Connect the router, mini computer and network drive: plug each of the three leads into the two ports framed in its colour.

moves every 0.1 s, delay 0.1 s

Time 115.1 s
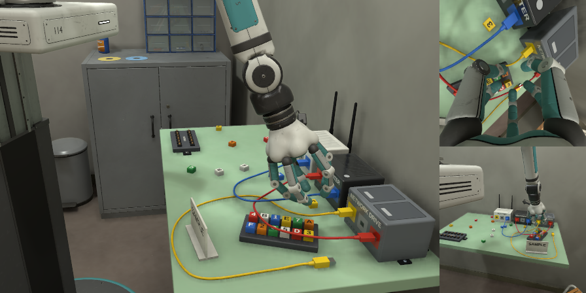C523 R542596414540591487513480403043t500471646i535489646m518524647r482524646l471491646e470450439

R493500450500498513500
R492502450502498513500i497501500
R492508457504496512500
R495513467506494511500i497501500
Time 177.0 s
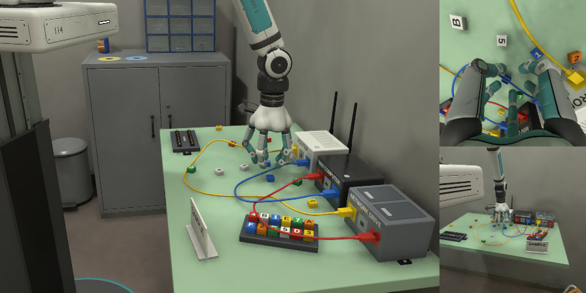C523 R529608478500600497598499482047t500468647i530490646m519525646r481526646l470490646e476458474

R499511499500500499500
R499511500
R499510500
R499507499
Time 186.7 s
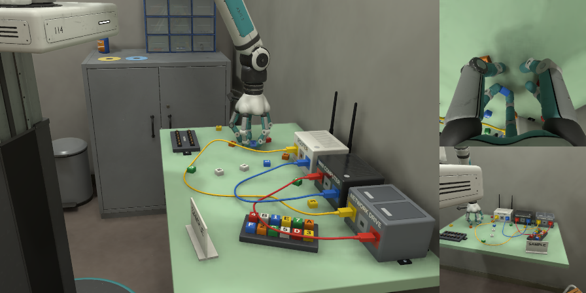C523 R522615532500600497598499479052t500466646i532490647m520528646r475524647l466495646e470469505

R499499500r503496499l505501499
R499499500r503497499l505500499
Rr503498499l504499499
Rr503500499l503499499
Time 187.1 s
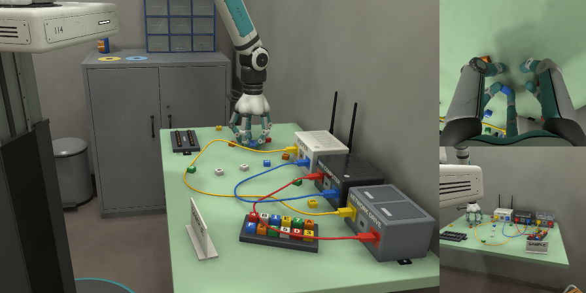C523 R522615532500600497598499480050t500466646i532490647m520528646r479523646l470493646e470469505

Rr502501499l501499500
Rr501502500l500499500
Rr500502500l499499500
Rr499503501l497498501
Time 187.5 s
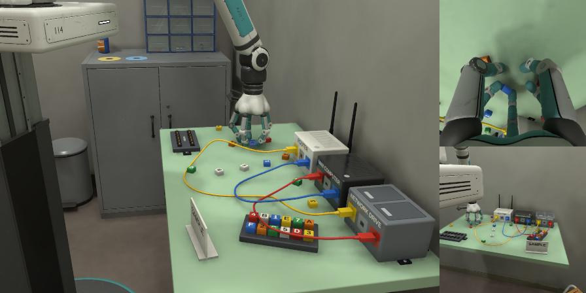C523 R522615532500600497598499480049t500466646i532490647m520528646r481524646l471491646e470469505

hold
Rl497499501
R499499500500501500500t500502500i498501500m499499500r501499500l501500500
R499500501i497501499r501498499l503501499
R499501501500502500500t500499500i500500501m500501500r500500501l500501500
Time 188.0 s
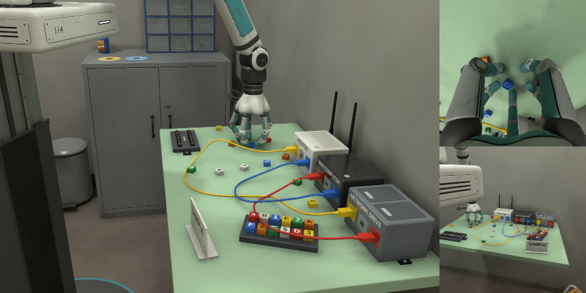C523 R522615532500600497598499479051t500467646i532490646m520527646r481527646l468490647e470469505

R499501502t500501500i499500500m499499500r500500501l501500500
R499500502t500503499i496501499m498497499r502497499l504501499
Rt500500501i499500499m501500500r501499499l499500500
Rt500499500i501500500m500500501l499500500
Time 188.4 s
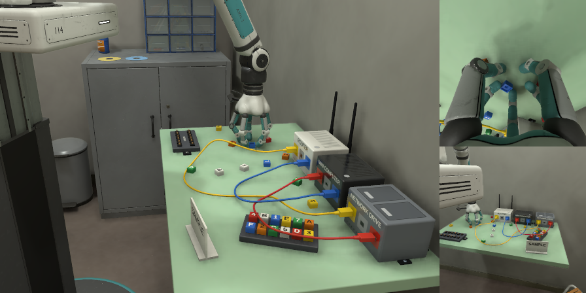C523 R522616533500600496597499477048t500468646i530490646m519526646r481526647l471490646e470470506

R499499499t500499501i502500501m500500501r499501501
hold
Rt500502500i499500500m499498500r501499500l501500500
R499499500t500506500i495501500m497496500r503496500l505501501
Rm497496500l504501501
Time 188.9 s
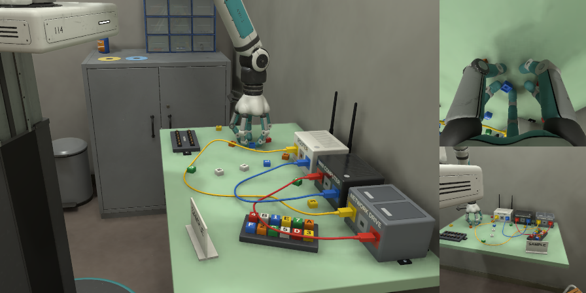C523 R522616533500600496597499477046t500469647i530490647m518525647r482525647l470490646e470470506

Rt500505500i495502500m497496500r503496500l504502500
Rt500505500i495502500m497496500r503496500l506502500
Rt500502499i498501499m498498499r501497499l504502499
Rt500504498i494502497m496495497r503494497l507503497
